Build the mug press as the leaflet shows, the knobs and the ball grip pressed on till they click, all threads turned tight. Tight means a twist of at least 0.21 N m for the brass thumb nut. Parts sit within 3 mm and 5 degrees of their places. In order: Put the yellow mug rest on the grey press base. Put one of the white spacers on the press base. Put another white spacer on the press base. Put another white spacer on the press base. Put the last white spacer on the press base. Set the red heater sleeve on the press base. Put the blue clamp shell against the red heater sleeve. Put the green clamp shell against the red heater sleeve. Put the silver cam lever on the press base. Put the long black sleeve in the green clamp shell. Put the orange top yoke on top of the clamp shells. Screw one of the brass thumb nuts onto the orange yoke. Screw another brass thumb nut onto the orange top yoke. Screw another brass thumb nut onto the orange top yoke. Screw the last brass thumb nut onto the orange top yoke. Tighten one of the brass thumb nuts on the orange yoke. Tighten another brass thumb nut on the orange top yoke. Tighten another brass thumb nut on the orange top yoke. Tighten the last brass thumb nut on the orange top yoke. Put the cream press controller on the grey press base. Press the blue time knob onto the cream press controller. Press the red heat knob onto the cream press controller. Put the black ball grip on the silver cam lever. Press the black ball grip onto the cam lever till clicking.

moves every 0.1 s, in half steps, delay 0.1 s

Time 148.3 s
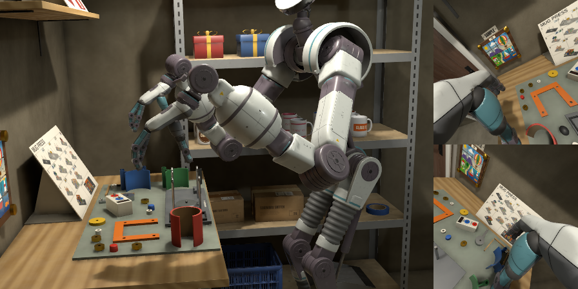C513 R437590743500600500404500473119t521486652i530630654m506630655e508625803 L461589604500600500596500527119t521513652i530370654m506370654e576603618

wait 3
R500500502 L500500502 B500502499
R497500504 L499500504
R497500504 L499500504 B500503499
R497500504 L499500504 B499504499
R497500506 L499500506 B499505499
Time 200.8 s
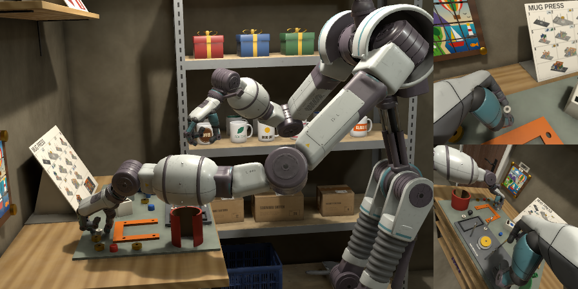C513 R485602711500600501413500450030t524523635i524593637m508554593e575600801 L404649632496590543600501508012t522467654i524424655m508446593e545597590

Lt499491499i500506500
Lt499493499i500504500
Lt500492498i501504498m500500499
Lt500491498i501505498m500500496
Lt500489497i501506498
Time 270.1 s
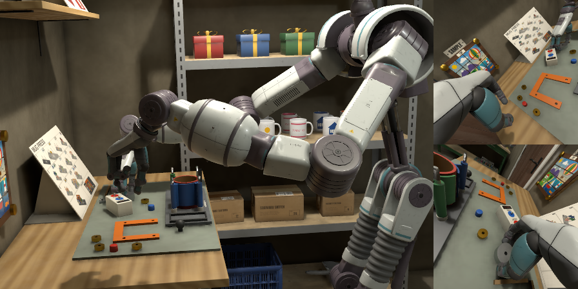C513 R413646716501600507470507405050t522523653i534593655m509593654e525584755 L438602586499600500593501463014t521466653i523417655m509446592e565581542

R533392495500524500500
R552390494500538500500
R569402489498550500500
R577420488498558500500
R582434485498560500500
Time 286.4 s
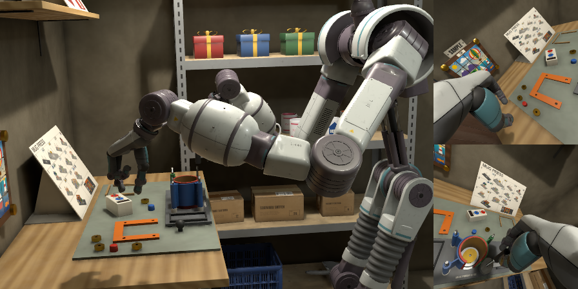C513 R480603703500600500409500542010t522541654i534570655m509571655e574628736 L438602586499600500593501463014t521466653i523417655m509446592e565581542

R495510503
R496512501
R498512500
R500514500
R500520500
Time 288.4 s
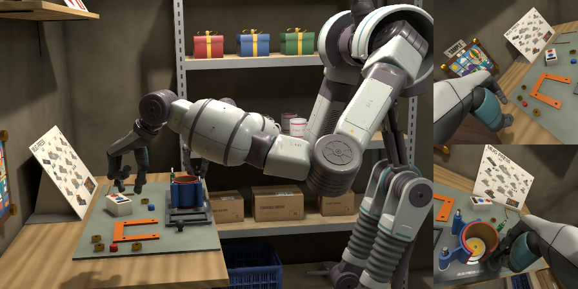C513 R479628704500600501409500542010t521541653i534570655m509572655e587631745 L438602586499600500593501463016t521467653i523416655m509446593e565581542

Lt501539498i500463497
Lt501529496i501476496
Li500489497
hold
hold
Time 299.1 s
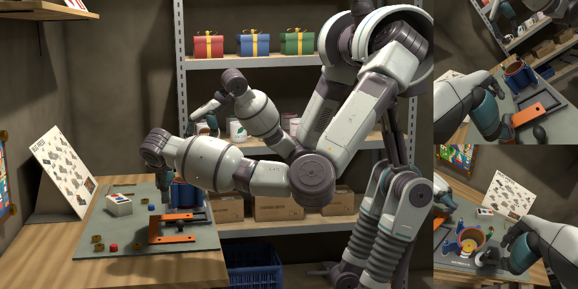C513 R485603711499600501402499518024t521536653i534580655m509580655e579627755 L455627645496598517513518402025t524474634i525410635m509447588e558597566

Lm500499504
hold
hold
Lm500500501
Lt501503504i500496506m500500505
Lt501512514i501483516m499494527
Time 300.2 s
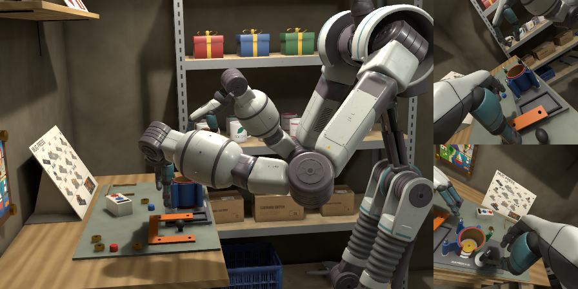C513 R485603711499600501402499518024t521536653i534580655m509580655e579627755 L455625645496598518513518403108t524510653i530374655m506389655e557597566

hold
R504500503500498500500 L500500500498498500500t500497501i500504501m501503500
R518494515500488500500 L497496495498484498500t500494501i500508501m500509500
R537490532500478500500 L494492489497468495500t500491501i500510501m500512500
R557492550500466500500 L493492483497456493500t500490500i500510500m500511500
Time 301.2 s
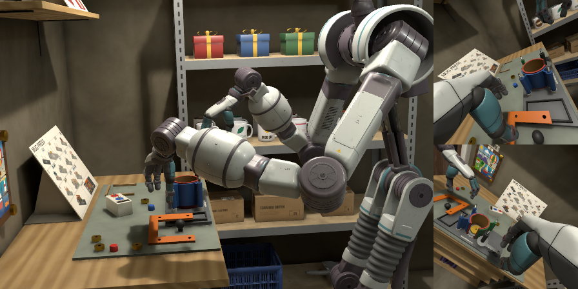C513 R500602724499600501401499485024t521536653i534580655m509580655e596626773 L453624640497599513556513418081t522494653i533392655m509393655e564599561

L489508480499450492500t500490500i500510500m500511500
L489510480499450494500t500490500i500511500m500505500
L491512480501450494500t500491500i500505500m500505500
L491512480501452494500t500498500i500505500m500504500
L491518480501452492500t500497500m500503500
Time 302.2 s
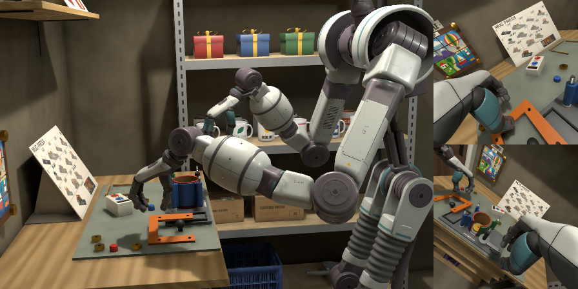C513 R501603725499600501401499483024t521536653i534580655m509580655e598626774 L448633629498599516600502496040t522472653i533411655m509411654e575612570

L499544494500482498500
L500518498
hold
L502502500498500500500
L500502500
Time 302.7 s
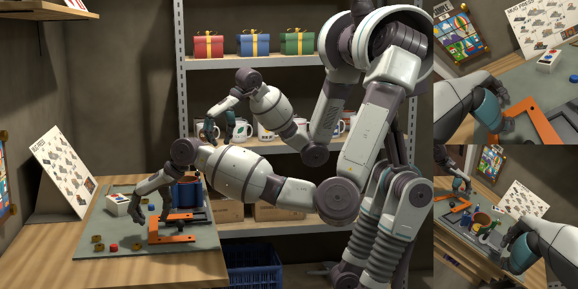C513 R501603725499600501401499483024t521536653i534580655m509580655e598626774 L447640628498599517600501508043t522474653i533410654m509410654e576614573

hold
hold
hold
L502518500
L502534500
L502544500
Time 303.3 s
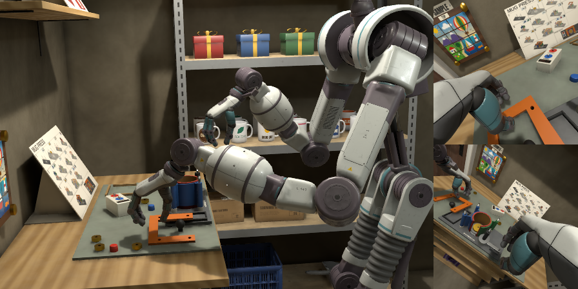C513 R501603725499600501401499483024t521536653i534580655m509580655e598626774 L447641628498599516600501508043t522474653i533410654m509410654e576614573

L500534500500498500500
R500500500 L500522500
L500508500
hold
hold
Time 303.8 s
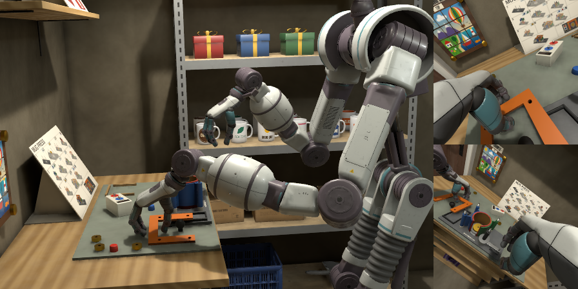C513 R501603725499600501401499483024t521536653i534580655m509580655e598626774 L447648628498599516600501509043t522474653i533410654m509410654e578616574

Lt500498500i500501500m500502500
Lt500495500i500504500m500505500
hold
Lt500495500i500504500m500505500
Lt500496500i500504500m500505500
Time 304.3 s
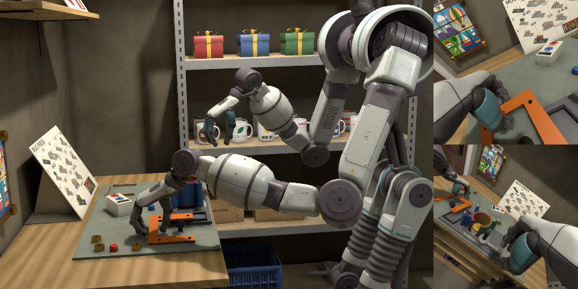C513 R501603725499600501401499483024t521536653i534580655m509580655e598626774 L447648628498599516600501509035t522469653i533413654m509414654e578616574

Lt499496500i500504500m500505500
Lt499496500i500504500m500505500
Lt500496500i500504500m501500500
Lt500501500i500504500m500499500
Lt500499499i500499500m500501499
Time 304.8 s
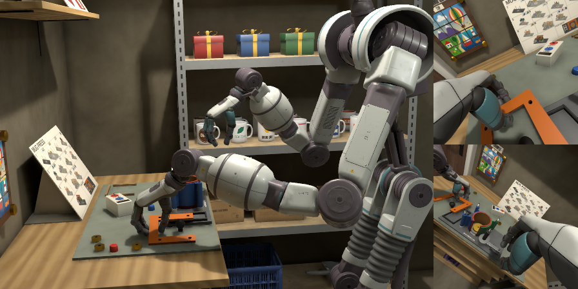C513 R501603725499600501401499483024t521536653i534580655m509580655e598626774 L447648628498599516600501509027t521466654i533419655m509418655e578616574

Lt501490497i500503499m499506498
Lt502480495i499508498m499511497
L500498500t503474492i499512496m499513495
L500488500
L500476500m500513495
L498458500t502475492i498511497
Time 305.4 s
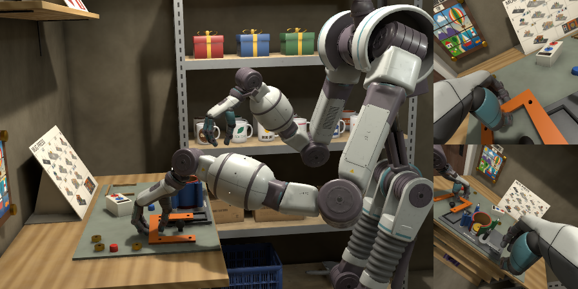C513 R501603725499600501401499483024t521536653i534580655m509580655e598626774 L447646628498599516600501509022t522463653i534420654m509420654e578616574

L500446502
L501428508
L501418516
L503412533498500500500
L506412552494500499500
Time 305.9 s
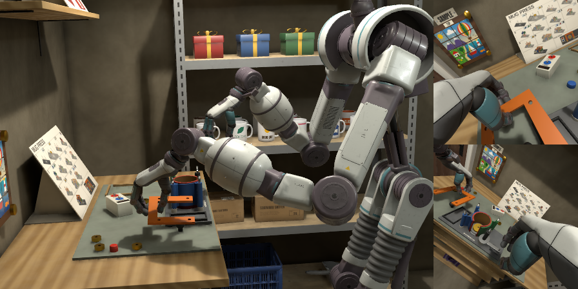C513 R501603725499600501401499483024t521536653i534580655m509580655e598626774 L448628631497599516600502509022t521463653i533421654m509420654e572613574

L509420570492500497500
L508430584492502497500e445482542
L511446595492500499500e447484550
L512456601492500499500
L511468603492500499500
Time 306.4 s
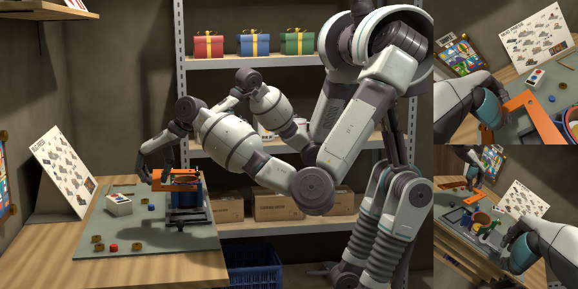C513 R501603725499600501401499483024t521536653i534580655m509580655e598626774 L450612652498600509600502509022t521463653i533421654m509420654e560609586

L511476605492500499500e454488567
L513490606492500497500e450472544
L512498599490500496500e445458525
L510506587492500499500e452460518
L509516570494500499500e469480527
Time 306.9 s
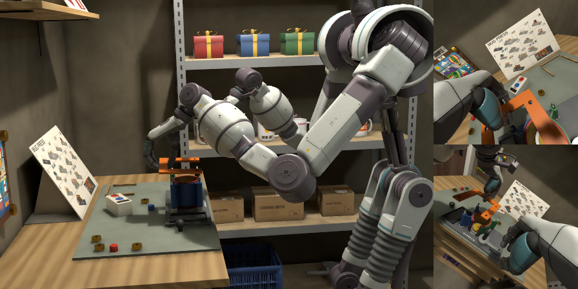C513 R501603725499600501401499483024t521536653i534580655m509580655e598626774 L453609676499600502600501509022t521463653i533421654m509420654e550604596

L506524550
L505524533498502498500
L502516514
hold
hold
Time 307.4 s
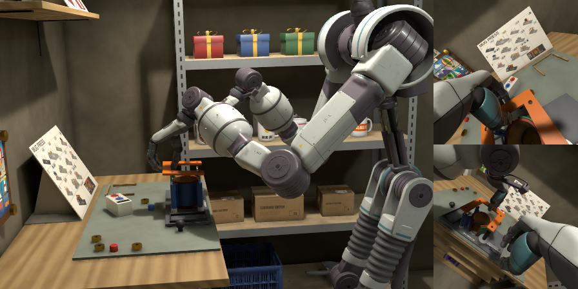C513 R501603725499600501401499483024t521536653i534580655m509580655e598626774 L454615685499600499600501509022t521463653i533421654m509421654e546603602

L502498500
hold
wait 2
L500498502
hold
hold
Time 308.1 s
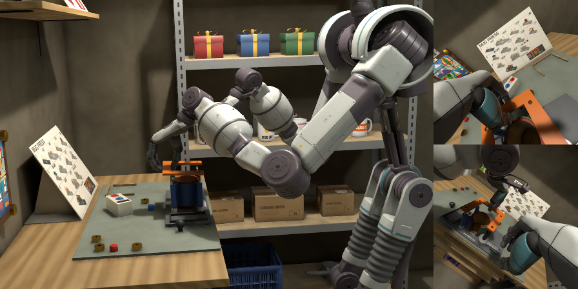C513 R501603725499600501401499483024t521536653i534580655m509580655e598626774 L454615686499600499600501508022t521463653i533421654m509421654e546603602

hold
L500502500500500498500
L500506500501500496500
L500508500501498494500
L498508500501498494500
L498508500501500496500
L500510498
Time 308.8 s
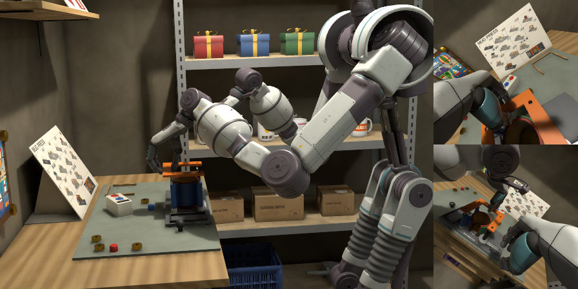C513 R501603725499600501401499483024t521536653i534580655m509580655e598626774 L454616686503600500600497509022t521463653i533421654m509421654e546603603

L500512498
L500516500
L500520500
L500524500
L500516500
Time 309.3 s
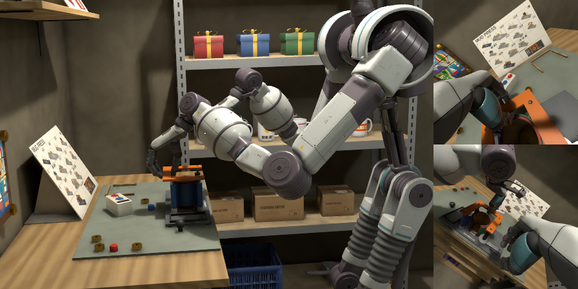C513 R501603725499600501401499483024t521536653i534580655m509580655e598626774 L454621685503600500600497509022t521463653i533421654m509421654e548604603

hold
hold
Rt500497500i500503499m500503499 Lt501487497i500505499m499506498
Rt500493500i500506499m500506499 Lt499500500i500501500m500501500
Rt500492500i500507500m500507500 L500496500t500501500i500499500m500499500
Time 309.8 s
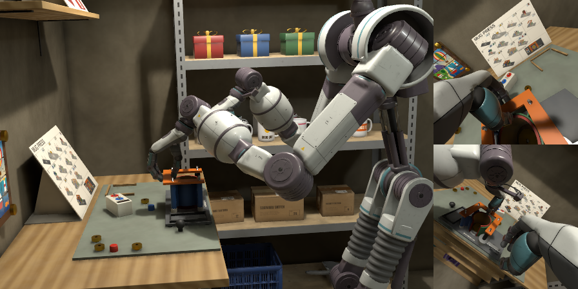C513 R501603725499600501401499483029t521533653i534583654m509583654e598626774 L454623685503600500600497509024t521465653i534420654m509420654e548605603

L500490500
L500474498t500500499i500499500m500499500
Ri500501500 L499452492500504500500i500499500m500499500e484480489
L498428473500516502500t500505500i500495500m500495500e476466462
R494500497 L496414451500528502500t500507500i500493500m500493500e473452429
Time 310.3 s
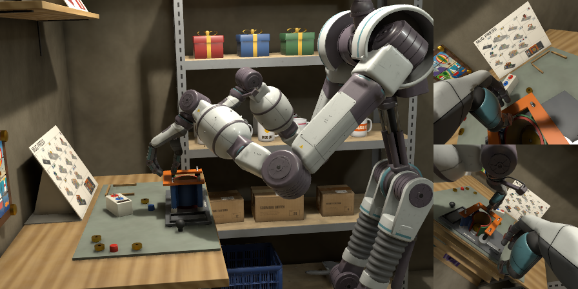C513 R501603725499600500401499483040t521528653i534588655m509588655e598626774 L454613684502600499600498504029t521466653i533417654m509417654e545601600

R467498489500494500500 L494426426500542502500e488454403
R433494479502488500500 L492444412502550502500t500503500e506462391
R403498472502482500500 L492472414504548503500
R388506469500480500500 L493494430504540503500
R382514468500480500500 L497504459502524502500
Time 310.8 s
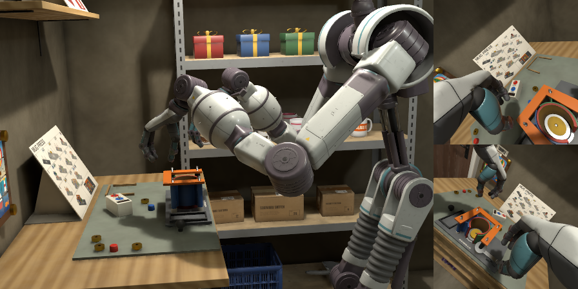C513 R487603721500600501403500474040t521528653i534588655m509588655e587623773 L452602666499600499595501470040t521472653i533412654m509412654e545593580

R384518469500480500500 L498502486
R386526469500480502500e430478470
R386534469497480504500e436480467
R390544468497480504500e442480468
R394554468500480502500e446480471
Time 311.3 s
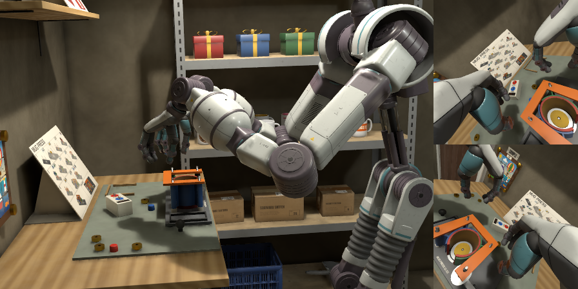C513 R457609713500600501410501457040t521528653i534588655m509588655e566617766 L452602663498600500593501463040t521472653i533412654m509412654e548592574

R401564472500482502500e455482468
R409578475500484502500
R426594480499488504500 L500500500
R442602482499490504500
R465600488
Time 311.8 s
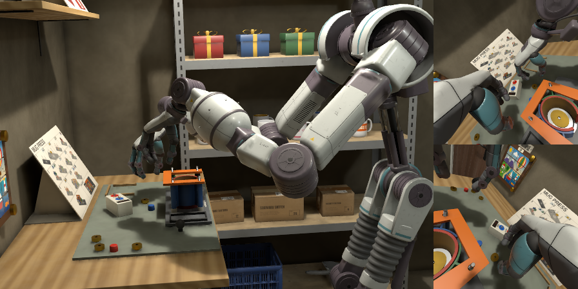C513 R433631706501600501417501444040t521528653i534588655m509588655e553612757 L452602663498600500593501463040t521472653i533412654m509412654e548592574

R483582495
R496550497
hold
R502502500500498502500
hold
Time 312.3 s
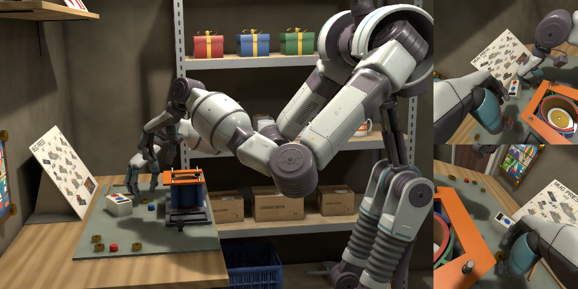C513 R431642705499600501418500443040t521528653i534588655m509588655e555614755 L452602663498600500593502463040t521472653i533412654m509412654e548592574

R500502500
hold
hold
L500500498
R500498498
hold
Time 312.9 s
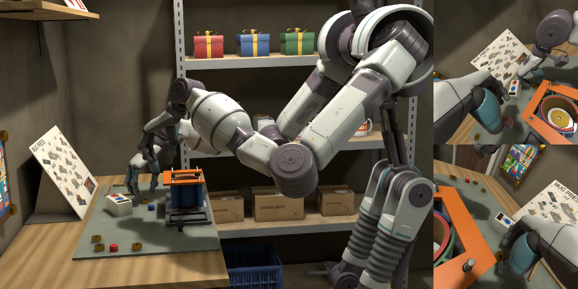C513 R430642705499600501418500443040t521528653i534588655m509588655e555614756 L452602663498600500593501463040t521472653i533412654m509412654e548592574

hold
hold
R502516502
R502532500498502498500
R502540500
R500530500500500500500
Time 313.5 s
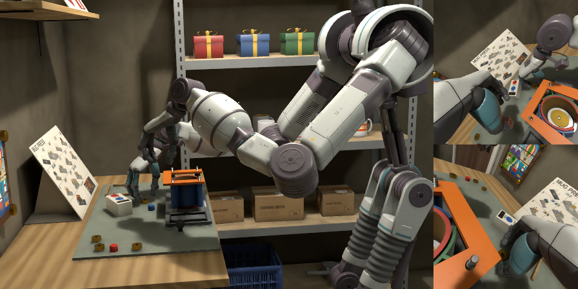C513 R431646705500600500418501443040t521528653i534588655m509588655e556614755 L452602663498600500593501463040t521472653i533412654m509412654e548592574

R500518500
R500508500
hold
hold
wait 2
R502502502
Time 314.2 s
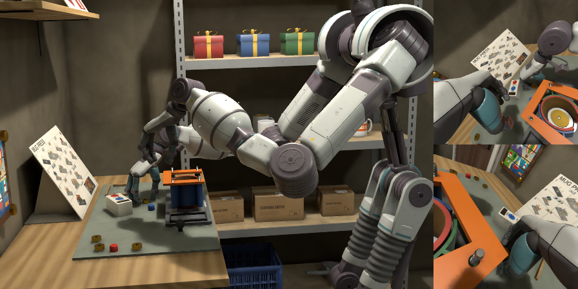C513 R431649705500600501418500443040t521528653i534588655m509588655e556615755 L452602663498600500593501463040t521472653i533412654m509412654e548592574

hold
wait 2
Rt500502500i500498500m500498500
Rt500505500i500495500m500495500
Ri500495500m500495500
Rt500504500i500495500m500495500
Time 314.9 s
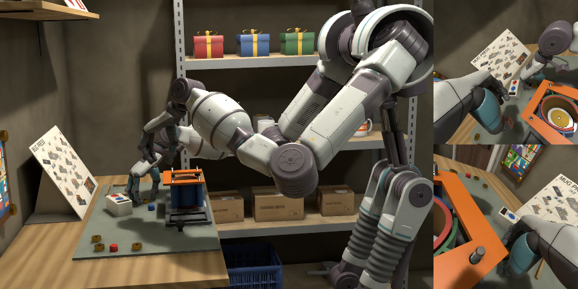C513 R431650705500600501418500443033t521531653i534585655m509585655e557615755 L452602663498600500593501463040t521472653i533412654m509412654e548592574

Rt500504500i500495500m500495500
Rt500504500i500495500m500495500
Rt500504500i500494500m500495500
Rt500499500i500497500m500499500
Rt500503499i499499499m500499499
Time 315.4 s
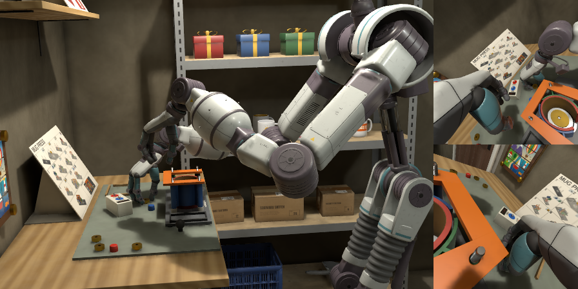C513 R431650705500600501418500443023t521535653i534578655m509578655e557615755 L452602663498600500593501463040t521472653i533412654m509412654e548592574

Rt501507498i499498499m499498498
R500496500t501508498
R500474500i500497499m500497499
R502448500t500506499
R510416500i499496499
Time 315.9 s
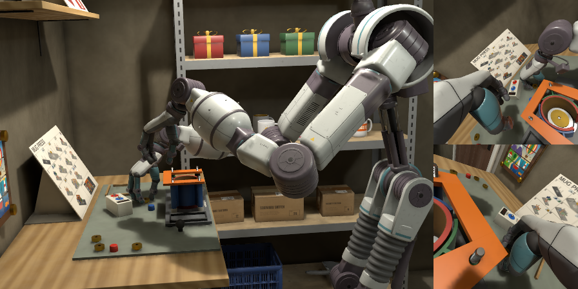C513 R431648705500600501418500443022t522536653i534578655m509578654e556615755 L452602663498600500593501463040t521472653i533412654m509412654e548592574

R522394500
R538384500
R557390499e503498517 L500500500
R577404499
R593418499
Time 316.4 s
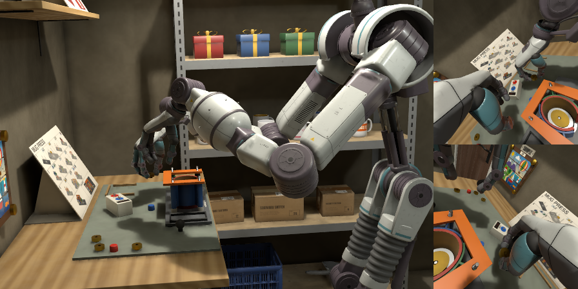C513 R440620705499600501418500443022t521536653i533578655m509578654e557613760 L452602663498600500593501463040t521472653i533412654m509412654e548593574

R608434499
R618456499
R622480498
R618500499e576532521
R593520499
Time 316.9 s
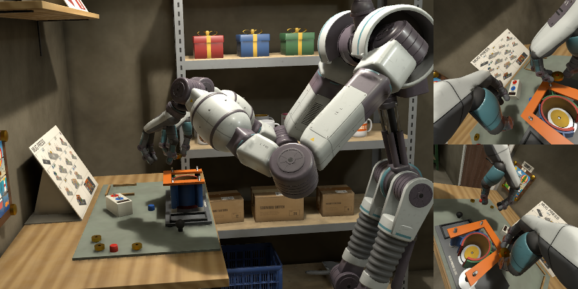C513 R469608705499600501418499443022t521536653i533578655m509578654e571619768 L452602663498600500593501463040t521472653i533412654m509412654e548592574

R561532500
R529526499
R510514500
hold
hold
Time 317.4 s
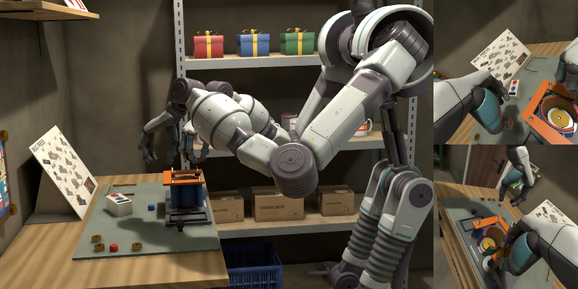C513 R480613705499600501418500443022t521536653i533578655m509578654e580622769 L452602663498600500593501463040t521472653i533412654m509412654e548592574

R500502500498500498500
R498506500496500497500
R498508500494500497500
R498510500
R498512500
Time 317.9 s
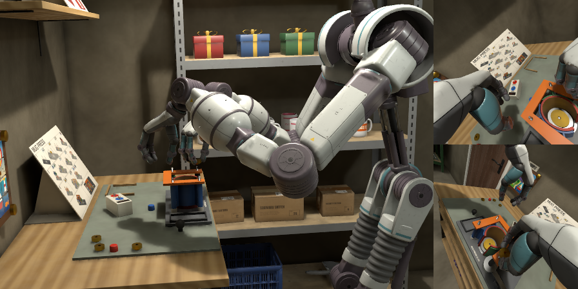C513 R480614705501600499418500443022t521536653i533578655m509578654e580622769 L452602663498600500593501463040t521472653i533412654m509412654e548592574

R500514500498500500500
R502518500
R500520500
R500516500
hold
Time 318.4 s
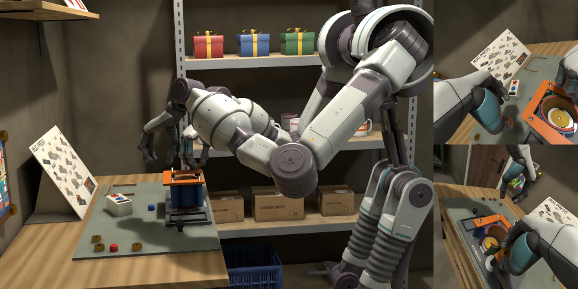C513 R480618705502600497418500443022t521536653i533578655m509578654e582623769 L452602663498600500593501463040t521472653i533412654m509412654e548592574

hold
R489500490504500503500t500505499i500497499m500498499
R483500479508500503500t500502500i500499500m500499500
R494498461506502503500t500501499i500501500m500501500
R517500448t501505499i500503501m500502501
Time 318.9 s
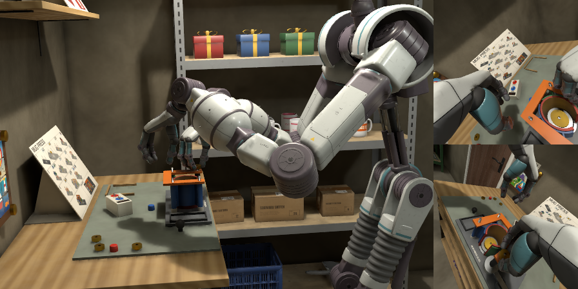C513 R478619703500600500418500443026t520530654i533576654m509577654e581623768 L452602663498600500593501463040t521472653i533412654m509412654e548592574

R546502467t503507499i500503500m500503500
R560500504i500503500e551512512
R525500543t501498500i500505500m500505500e534500528
R475500567t500499500e501488533
R444502582t500499500e484480538
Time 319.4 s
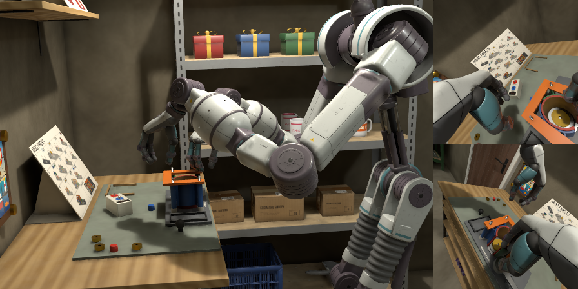C513 R487619700499600500417500444028t521533653i533581655m510581654e587625768 L452602662498600500593502463040t521472653i533412654m509412654e548592574

R440506583e482480536
R445504536i499494499m498492498e469486505
R455502476i499492499m499498500
R487496441i500498499 L502496498500500500500
R521498437m501501500
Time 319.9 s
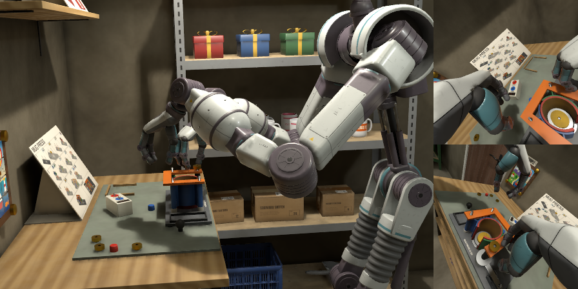C513 R473619709500600500417500444030t521532653i534583655m508583654e579622769 L452602663498600499593501463040t521472653i533412654m509412654e548592574

R536500439i500501500
R540500442t506504500
R554500466t508511499
R560500504t504508499
R525502543t501502500e534502530 L500500500
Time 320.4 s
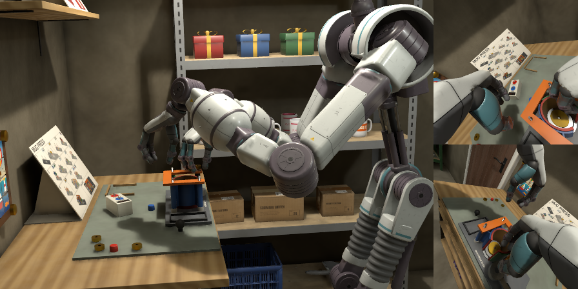C513 R482619697500600501417500444032t521531653i534584654m509584654e582625765 L452602663499600500593501463040t521472653i533412654m509412654e548592574

R475502567t499499500e503490531
R446502582e484480534
R442504584t499499500m498491498
R445504536m498493498
R456502474i498492499m499499500
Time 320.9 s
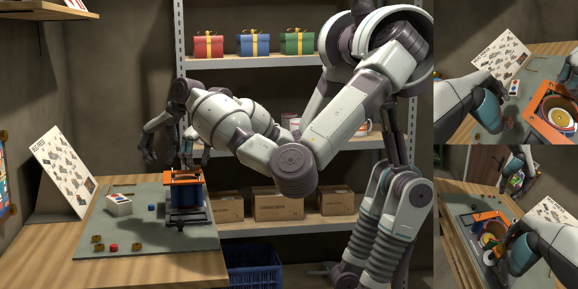C513 R477619713500600500417500444032t522532653i534587655m509584654e583622773 L452602662499600500593501463040t521472653i533412654m509412654e548593574

R485498441i500498500
R520498438
R538500441
R542500442t506504500
R554500466t509510500
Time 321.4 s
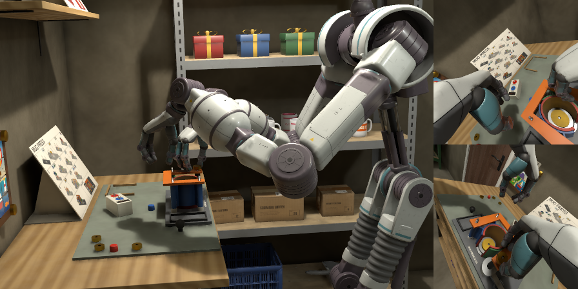C513 R478619700500600501417500444039t517524654i534583655m508583654e581624766 L452602663499600500593501463040t521472653i533412654m509412654e548592574

R561500502t505508499e549512512
R524502540t501502500e534502528
R475502567t499499500e503488533
R446502582e484480538
R442504584e482478534
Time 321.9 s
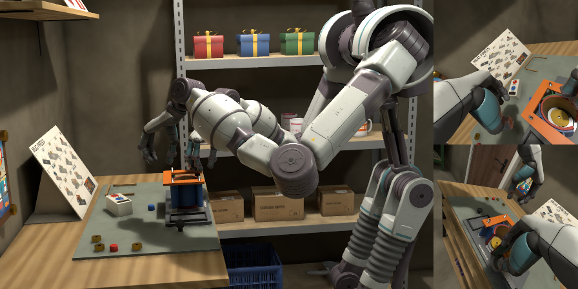C513 R483619705499600500418499443034t523533653i534584655m510592656e585623772 L452601662498600500593501463040t521472653i533412654m509412654e548592574

R445504536m500494498
R453500476t499500500i498492499m500499500
R487498441i499498499
R520498438
R538498439i500501500
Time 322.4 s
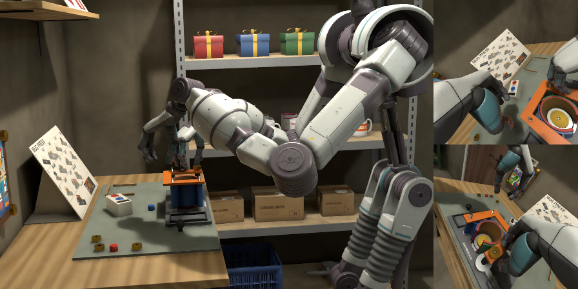C513 R473620707500600500417500444030t521532653i533583655m509584654e579622769 L452602663499600499593501463040t521472653i533412654m509412654e548592574

R542500442t506504500
R554500466t509510500
R560500504t505508499
R523500542t501502500e532502528
R475500567t499499500
